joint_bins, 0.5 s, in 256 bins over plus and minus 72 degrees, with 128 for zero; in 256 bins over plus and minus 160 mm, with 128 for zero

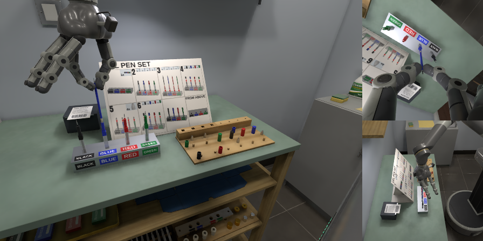R joints 28 53 57 83 -65 80 -95, 682 81 253, -1 6 -100, -27 96 6, 0, tips 0 -13 177, 30 125 157, 0 10 177, -30 125 157. Torso joints 868. Camera 169 194 389, 69 -56 -46, -62 -79 3

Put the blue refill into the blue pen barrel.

127 130 126 129 127 125 130 0 128 128 128 128 128 128 128 128 128 128 128 128 128
